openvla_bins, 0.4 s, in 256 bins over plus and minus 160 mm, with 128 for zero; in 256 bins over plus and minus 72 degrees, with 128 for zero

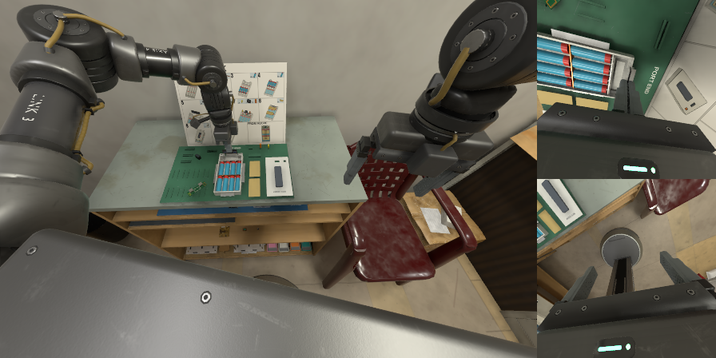R 203 6 314, 0 58 81, 98 17 -12, 110. L -150 -116 681, 0 58 82, -4 -82 58, 1. Base. Camera 1431, 0 -58 -81

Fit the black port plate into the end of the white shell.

128 128 128 128 128 128 255 128 129 129 128 128 128 0 128 128 128
